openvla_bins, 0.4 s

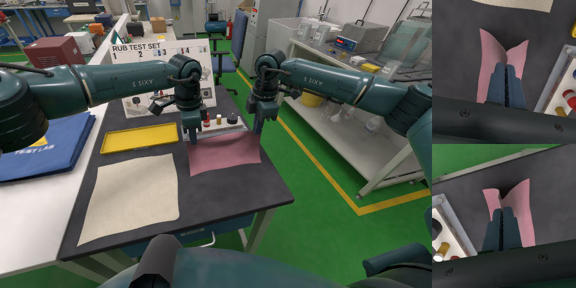R 134 -46 587, 0 72 69, 21 68 -71, 2. L -70 -13 548, 0 72 69, -21 -68 71, 2. Base. Camera 1281, 0 -72 -69

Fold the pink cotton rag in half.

136 146 101 127 126 127 7 137 150 101 127 127 126 0 128 128 128
